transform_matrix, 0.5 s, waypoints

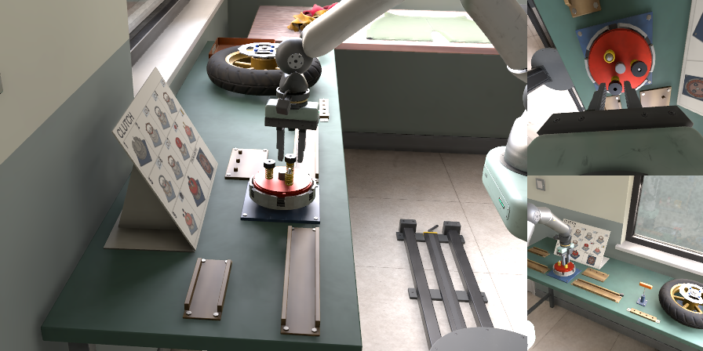R 601 78 108, 0 0 -100, 99 -11 0, 32. Base. Camera 586 1380 700, 5 -90 -44, -100 -6 2
matrix: 0.114 0.993 -0.002 0.601 0.993 -0.114 -0.001 0.078 -0.001 -0.002 -1.000 0.108; gripper: 0.032
base: 0.000 0.000 0.000

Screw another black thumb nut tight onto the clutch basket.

matrix: -0.067 0.998 -0.002 0.601 0.998 0.067 -0.002 0.077 -0.002 -0.002 -1.000 0.108; gripper: 0.014
